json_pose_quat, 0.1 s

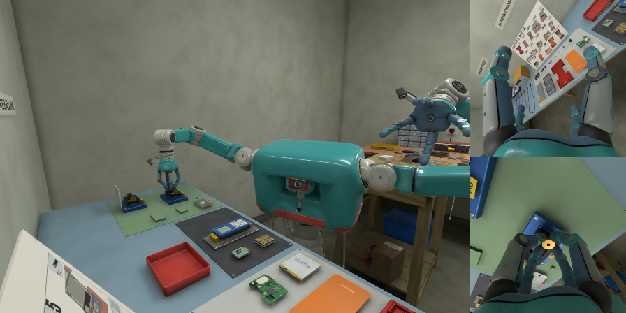R 380 -478 50, -1 0 -100, -89 45 1, 16, tips 0 -12 124, 14 0 124, 0 17 124, -16 0 124. L 334 352 310, 89 -23 -38, -29 -95 -9, 126, tips 0 73 123, 73 0 123, 0 -73 123, -73 0 123. Base. Camera 985 318 370, -79 -58 -20, -59 81 -2
{"right": {"position": [0.380, -0.478, 0.050], "rotation": [0.004, 0.522, -0.853, -0.005], "gripper": 0.016, "thumb": [0.000, -0.012, 0.124], "index": [0.014, 0.000, 0.124], "middle": [0.000, 0.017, 0.124], "ring": [-0.016, 0.000, 0.124]}, "left": {"position": [0.334, 0.352, 0.310], "rotation": [0.044, 0.818, -0.145, 0.554], "gripper": 0.126, "thumb": [0.000, 0.073, 0.123], "index": [0.073, 0.000, 0.123], "middle": [0.000, -0.073, 0.123], "ring": [-0.073, 0.000, 0.123]}, "base": [0.000, 0.000, 0.000]}

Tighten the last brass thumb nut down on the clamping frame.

{"right": {"position": [0.380, -0.478, 0.049], "rotation": [0.005, 0.310, -0.951, -0.005], "gripper": 0.000, "thumb": [0.000, -0.003, 0.117], "index": [-0.005, 0.000, 0.113], "middle": [0.000, -0.001, 0.114], "ring": [0.003, 0.000, 0.113]}, "left": {"position": [0.333, 0.353, 0.310]}}
